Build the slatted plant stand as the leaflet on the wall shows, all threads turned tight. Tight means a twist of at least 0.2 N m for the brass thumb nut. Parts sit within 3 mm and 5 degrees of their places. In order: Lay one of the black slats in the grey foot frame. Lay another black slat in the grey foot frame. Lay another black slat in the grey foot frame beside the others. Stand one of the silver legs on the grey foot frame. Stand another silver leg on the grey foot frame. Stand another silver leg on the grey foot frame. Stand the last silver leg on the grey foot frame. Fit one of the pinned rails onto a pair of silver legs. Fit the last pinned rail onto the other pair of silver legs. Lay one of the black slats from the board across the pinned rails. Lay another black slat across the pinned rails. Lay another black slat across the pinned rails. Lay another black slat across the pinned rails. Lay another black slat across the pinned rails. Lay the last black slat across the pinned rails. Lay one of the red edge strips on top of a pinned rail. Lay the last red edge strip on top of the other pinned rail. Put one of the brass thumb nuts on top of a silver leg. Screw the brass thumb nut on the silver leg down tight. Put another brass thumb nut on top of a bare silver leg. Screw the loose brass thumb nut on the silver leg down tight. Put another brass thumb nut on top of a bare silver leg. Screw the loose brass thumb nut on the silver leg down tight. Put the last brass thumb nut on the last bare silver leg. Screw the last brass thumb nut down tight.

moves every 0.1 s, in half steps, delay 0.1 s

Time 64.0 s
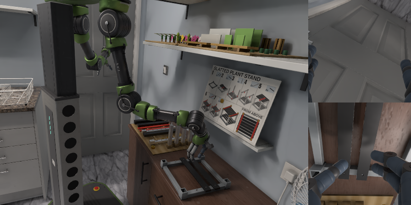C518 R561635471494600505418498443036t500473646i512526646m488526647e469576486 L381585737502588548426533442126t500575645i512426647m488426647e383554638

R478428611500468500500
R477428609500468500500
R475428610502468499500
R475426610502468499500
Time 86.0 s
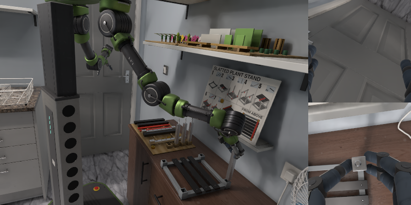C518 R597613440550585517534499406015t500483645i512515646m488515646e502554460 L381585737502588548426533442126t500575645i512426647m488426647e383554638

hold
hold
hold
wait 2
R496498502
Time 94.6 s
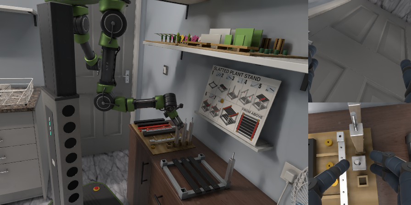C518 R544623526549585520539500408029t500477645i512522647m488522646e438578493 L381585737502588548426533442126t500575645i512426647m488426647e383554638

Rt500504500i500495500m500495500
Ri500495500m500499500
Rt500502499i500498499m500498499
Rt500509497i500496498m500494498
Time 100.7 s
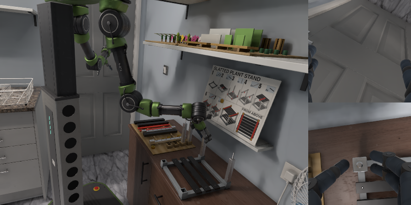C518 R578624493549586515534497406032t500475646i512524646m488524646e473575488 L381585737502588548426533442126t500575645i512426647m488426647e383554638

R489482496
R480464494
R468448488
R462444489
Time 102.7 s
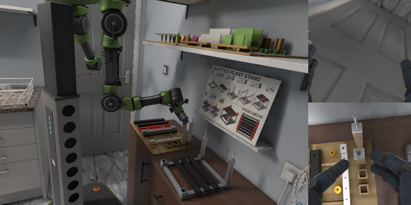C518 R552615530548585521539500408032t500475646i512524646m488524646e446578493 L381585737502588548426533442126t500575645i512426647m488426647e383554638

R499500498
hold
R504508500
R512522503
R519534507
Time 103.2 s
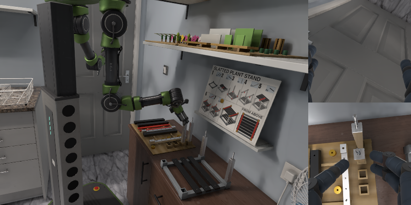C518 R552617530548585521539500408032t500475646i512524646m488524646e447578493 L381585737502588548426533442126t500575645i512426647m488426647e383554638

R521540508
R519532507
R512518501
hold
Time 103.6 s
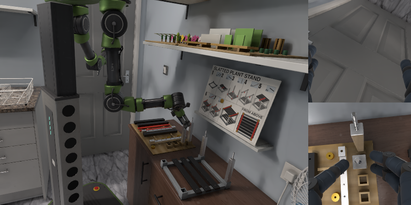C518 R556623531548585521539500408032t500475646i512524646m488524646e450578493 L381585737502588548426533442126t500575645i512426647m488426647e383554638

hold
hold
R499500498t500506500i500492500m500492500
Ri500490500m500490500
Rt500506500i500495500m500495500
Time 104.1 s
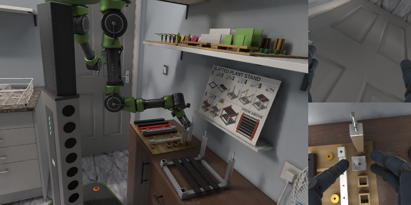C518 R556623531548585521539500408030t500476646i512523646m488523646e450578493 L381585737502588548426533442126t500575645i512426647m488426647e383554638

Rt500506500i500495500m500495500
Rt500504498i500498499m500498499
Rt500509497i500493498m500493498
Rt500513494i500489496m500489496
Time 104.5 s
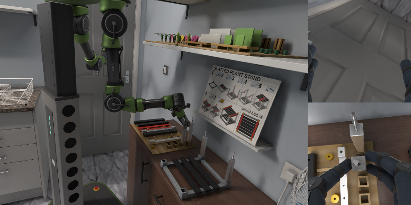C518 R556623531548585521539500408017t500482645i512516647m488516647e450578493 L381585737502588548426533442126t500575645i512426647m488426647e383554638

Rt500514494i500489496m500489496
Ri500489496m500488496
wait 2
R499480498t500513495
R498462496
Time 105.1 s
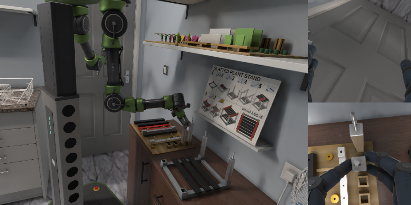C518 R556623531548585521539500408015t500483645i512515646m488515646e450578493 L381585737502588548426533442126t500575645i512426647m488426647e383554638

R499450494500502500500
R499450483500506500500
R495462456500520500500
R490472425500532500500
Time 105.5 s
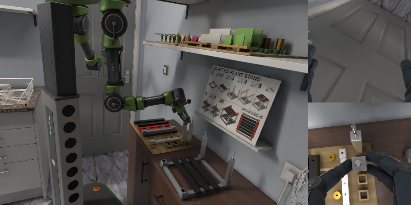C518 R556614529549585519535500406015t500483645i512515646m488515646e449578493 L381585737502588548426533442126t500575645i512426647m488426647e383554638

R487482405500542500500
R485484395500546500500
R485486395500548500500
R487486394499546498500
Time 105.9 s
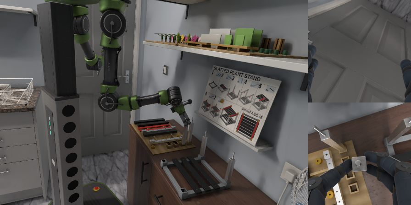C518 R554612514552585508514500401015t500483645i512515646m488515646e443578493 L381585737502588548426533442126t500575645i512426647m488426647e383554638

R489486393499546498500
R486488392498546501500
R486490392498548501500
R486490392498548501500
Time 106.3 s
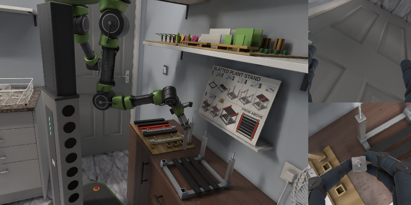C518 R551610496552585493486500401015t500483645i512515646m488515646e437578495 L381585737502588548426533442126t500575645i512426647m488426647e383554638

R487492389498548501500
R484492388498546501500
R484494388498546501500
R484494388497546499500
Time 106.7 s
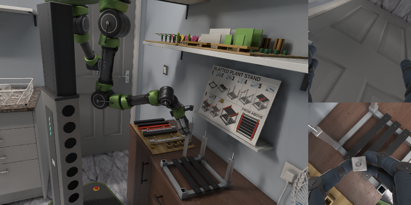C518 R549608474547585477457500410015t500483645i512515646m488515646e435577498 L381585737502588548426533442126t500575645i512426647m488426647e383554638

R484498388497548499500
R484500388498548501500
R484504388500548500500
R485504390500546500500
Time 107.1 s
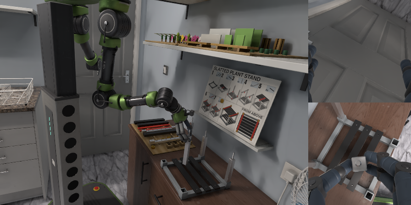C518 R546608458540585466436499423015t500484645i512515646m488515646e436577499 L381585737502588548426533442126t500575645i512426647m488426647e383554638

R483508391498546501500
R483508391498546501500t500512496i500488496m500487495
R483510391498548501500
R485510395498546501500
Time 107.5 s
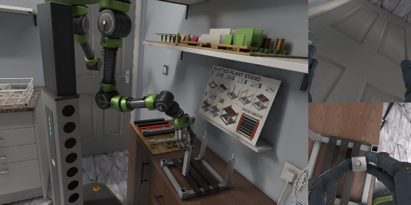C518 R543609439529585456417499444015t500483645i512515646m488515646e440578498 L381585737502588548426533442126t500575645i512426647m488426647e383554638

R486510407498540501500
R490510425500532500500
R492512453500520500500
R496512476
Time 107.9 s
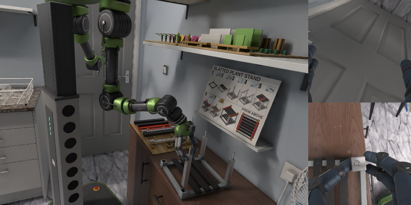C518 R541612423517585451406499465015t500483645i512515646m488515646e447578495 L381585737502588548426533442126t500575645i512426647m488426647e383554638

hold
R498504496
hold
hold
R499510498500504500500
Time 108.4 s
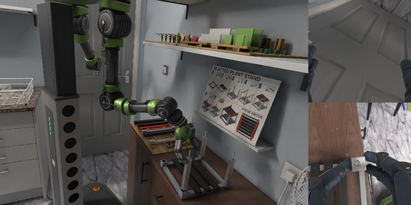C518 R540613422516585450406498466015t500483645i512515646m488515646e447578495 L381585737502588548426533442126t500575645i512426647m488426647e383554638

R499518498
R497524499500504500500
R499520498
R499514498
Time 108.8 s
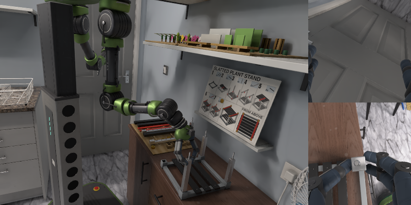C518 R540615422515585450405498468015t500483645i512515646m488515646e446578495 L381585737502588548426533442126t500575645i512426647m488426647e383554638

hold
hold
hold
R499514498
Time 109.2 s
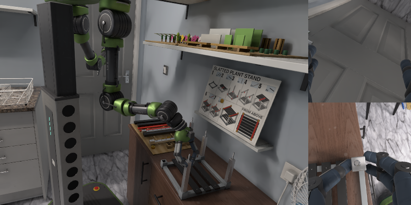C518 R540617422515585450405498468015t500483645i512515646m488515646e446578495 L381585737502588548426533442126t500575645i512426647m488426647e383554638

R499528498
R499540498
R499540498
R499528498
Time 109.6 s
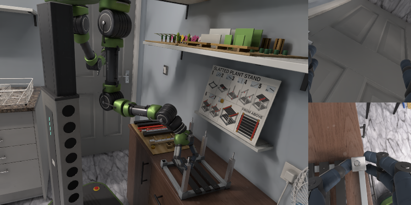C518 R540622422515585450405498468015t500483645i512515646m488515646e446578495 L381585737502588548426533442126t500575645i512426647m488426647e383554638

Rt500510497i500491497m500491497
Rt500503499i500497499m500497499
Rt500499500i500501500m500501500
Rt500498500i500502500m500502500
Rt500497500i500503500m500503500
Rt500496500i500504500m500504500
